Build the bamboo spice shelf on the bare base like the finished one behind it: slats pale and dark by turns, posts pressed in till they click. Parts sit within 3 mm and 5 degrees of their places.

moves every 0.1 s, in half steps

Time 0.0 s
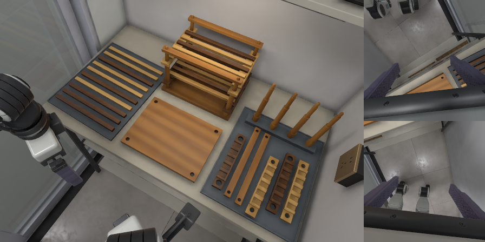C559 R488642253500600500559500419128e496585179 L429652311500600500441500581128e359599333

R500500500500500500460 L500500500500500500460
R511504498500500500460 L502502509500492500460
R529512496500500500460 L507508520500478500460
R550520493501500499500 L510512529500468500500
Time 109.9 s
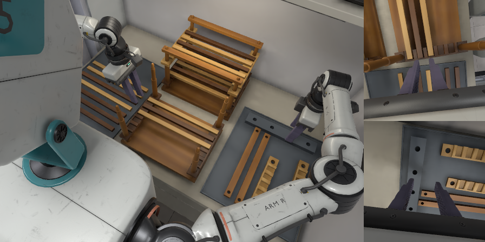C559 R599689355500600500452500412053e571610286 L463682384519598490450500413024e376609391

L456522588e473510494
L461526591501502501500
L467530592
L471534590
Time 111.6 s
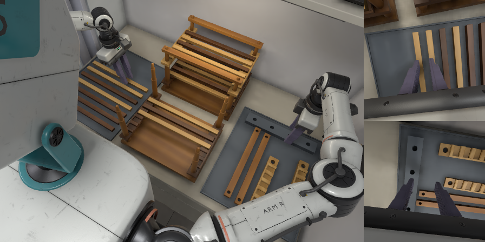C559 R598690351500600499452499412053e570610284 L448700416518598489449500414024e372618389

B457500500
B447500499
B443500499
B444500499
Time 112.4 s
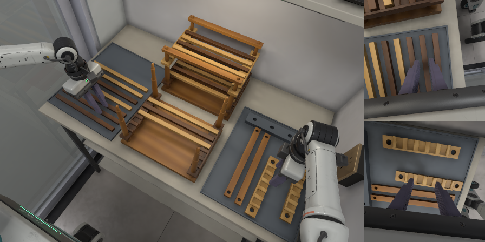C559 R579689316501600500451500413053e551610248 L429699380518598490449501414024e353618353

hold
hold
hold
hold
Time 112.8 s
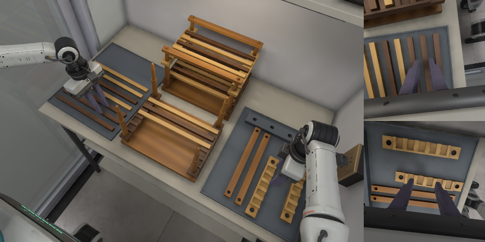C559 R579689316500600500451500413053e551610248 L430699381518598490449500414024e353618353

L500500500
hold
hold
hold
L496514498
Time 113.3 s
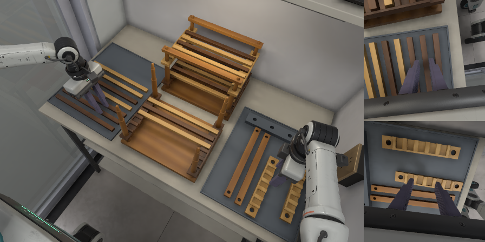C559 R579689316500600500451500413053e551610247 L430699381518598490449500414024e353618353

L493526498500502500500
L493530501
L496526501
L499524499
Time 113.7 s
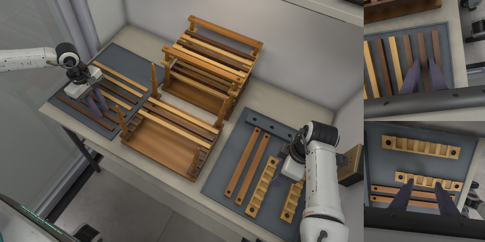C559 R579689316500600500451500413053e551610247 L429705381518598489448500415024e353621353

L500518500
L500510500
L500504500
hold
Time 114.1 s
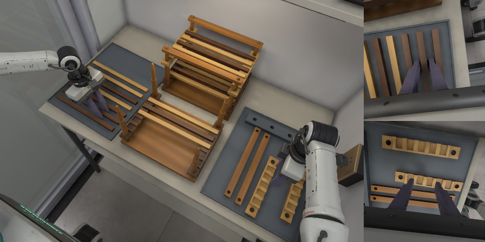C559 R579689316500600500451500413053e551610247 L429708381518598490448500415024e353622353

L500500500500500500476
hold
hold
hold
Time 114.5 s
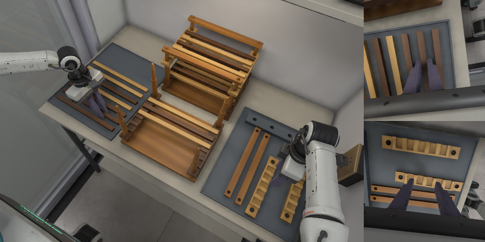C559 R579689316500600500451500413053e551610247 L429708381518598490448500415015e353622353

hold
hold
L500482500
L503462500
L516448499
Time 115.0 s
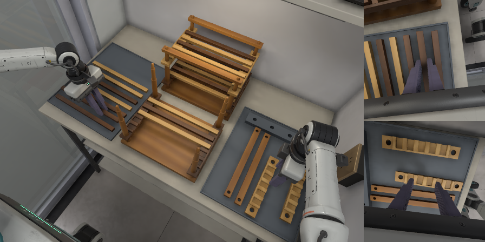C559 R579689316500600500451500413053e551610247 L429704381518598490448500415015e353621353

L530442500
L551436500500498500500
L570432497
L583438490500498500500
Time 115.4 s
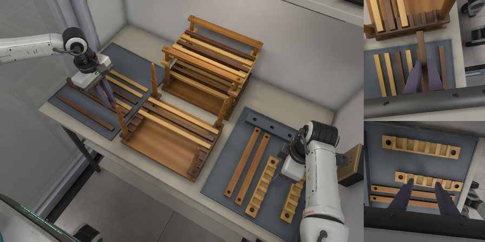C559 R579689316500600500451500413053e551610247 L442688380518598490449500414015e360616355

L590448486e578472506
L593458478500498500500
L595468468
L597480461501498499500
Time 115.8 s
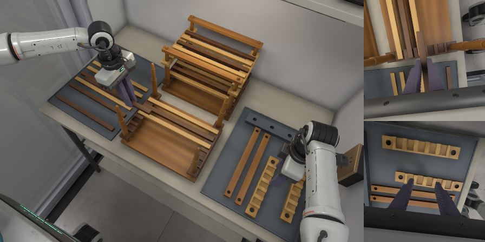C559 R579689316501600500451500413053e551610248 L463680375518598490450500413015e378611355

L594490456
L592498450501498499500
L588504445
L585510442500498500500
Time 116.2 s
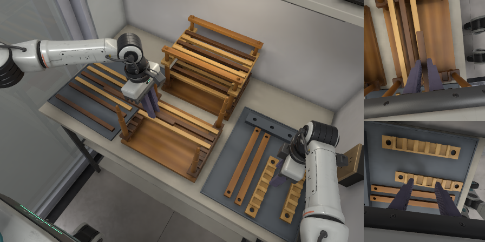C559 R579689316500600500451500413053e551610248 L480680365518598490451500413015e396611352

L585514439
L584518438501498499500
L581522438
L573526440
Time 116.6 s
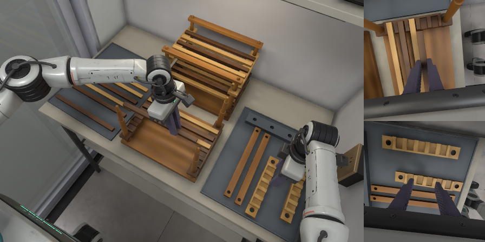C559 R579689316500600500451500413053e551610248 L501684349518598491452500412015e413613344

L564526445
L546522459
L528516475
L513508491
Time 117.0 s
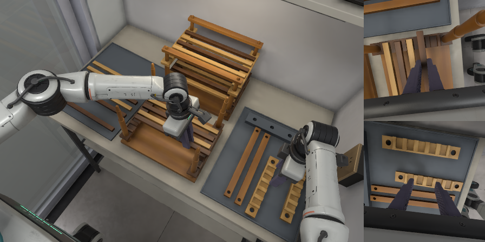C559 R579689316500600500451500413053e551610248 L510689342518598491452501412015e423616337

L503502497
hold
hold
L485506508500500503500
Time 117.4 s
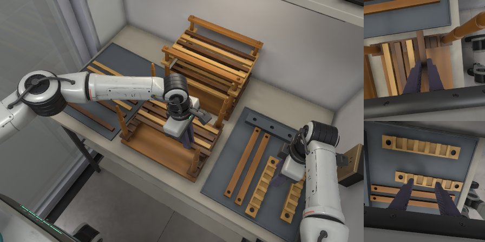C559 R579689316500600500451500413053e551610248 L510689342518598491452501412015e423617337

L474514516
L477520513501500504500
L488520505
L501514499
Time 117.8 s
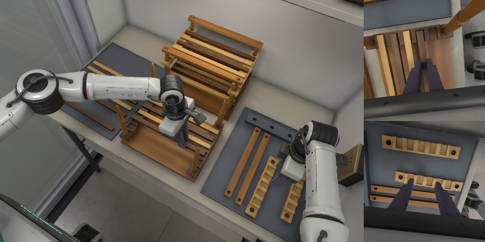C559 R579689316500600500451500413053e551610248 L506693344516598491452500412015e421618339

L507506496
L506504497500500497500
L501506499499500496500
L499504499497500497500
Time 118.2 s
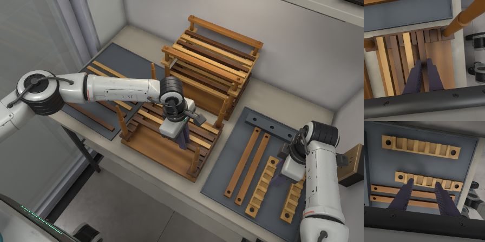C559 R579689316500600500451500413053e551610247 L507694343518598491452501412015e421619339

hold
L500502500
hold
L500502500500500500510
L500502500500500500509
hold
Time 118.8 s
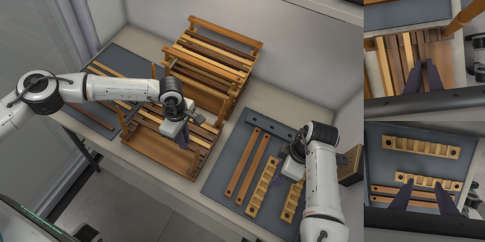C559 R579689316500600500451500413053e551610247 L507694343518598490452500412024e421619339

hold
hold
hold
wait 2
L497480503e499482501
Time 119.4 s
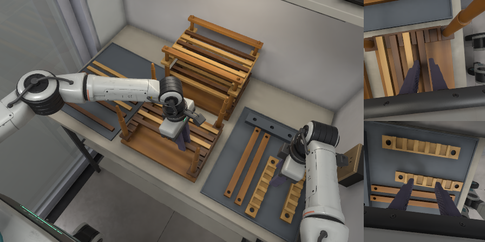C559 R579689316500600500451500413053e551610247 L507694343518598490452500412024e421619339

L490460509
L469454531
L443462551500502500500
L429472561
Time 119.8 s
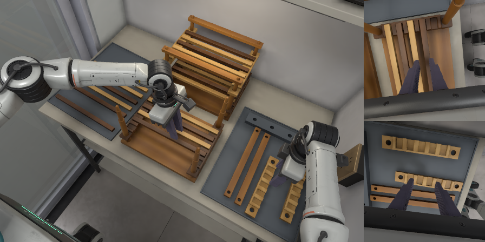C559 R579689316500600500451500413053e551610247 L498685351518598491452501412024e414613344

L424476562
L422482562499502501500
L419488562
L419492562
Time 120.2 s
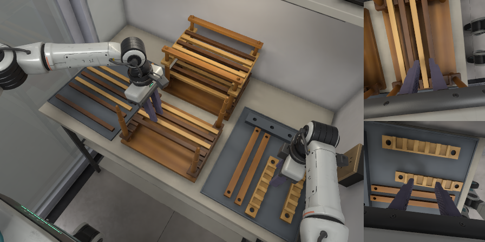C559 R579689316500600500451500413053e551610247 L480681365518598490451500413024e398611351

L417496561500502500500
L416504559
L418512558
L419520557
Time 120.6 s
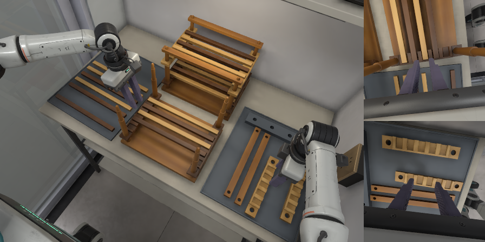C559 R579689316500600500451500413053e551610247 L462682378519598490450501413024e382612355

L421528555500502503500e450510504
L423538555e459510502
L429544556500502500500
L436548552
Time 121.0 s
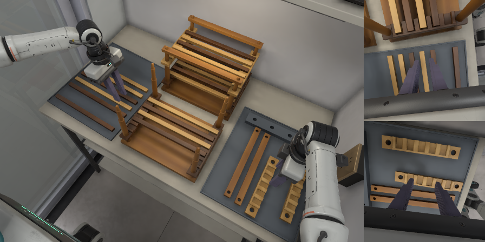C559 R579689316500600500451500413053e551610247 L446691390518598489449500414024e372616356

L445550544
L463542531
L479530519
L491514508
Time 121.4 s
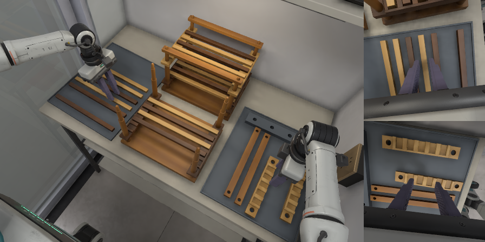C559 R579689316500600500451500413053e551610247 L438699396518598489449500414024e369621356

L497504503
hold
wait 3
L503498500
hold
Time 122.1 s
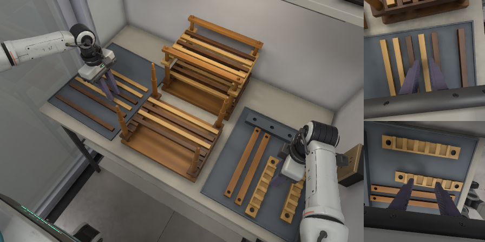C559 R579689316500600500451500413053e551610247 L438699396518598490449500414024e370621356

hold
hold
L500516500
L500530500500502500500
L500532500
